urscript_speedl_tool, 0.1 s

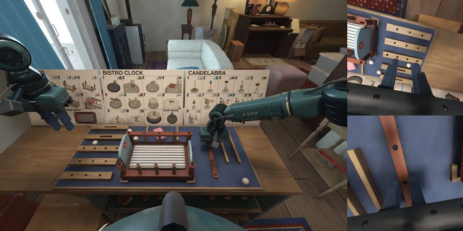R 168 535 382, 0 100 0, -100 0 0, 17. L -329 294 288, 0 100 1, -100 0 0, 28. Base. Head 0 41. Camera 560, 0 66 75, 100 0 0

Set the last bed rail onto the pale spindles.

speedl(in_tool([0.005, 0.011, -0.140, 0.01, 0.01, 0.04]), a=5) # right
rq_move(255) # right
speedl(in_tool([0.000, 0.000, 0.000, 0.00, 0.00, 0.00]), a=5) # left
rq_move(191) # left
set_base([0.000, 0.000, 0.00])
set_head([0.00, 0.00])
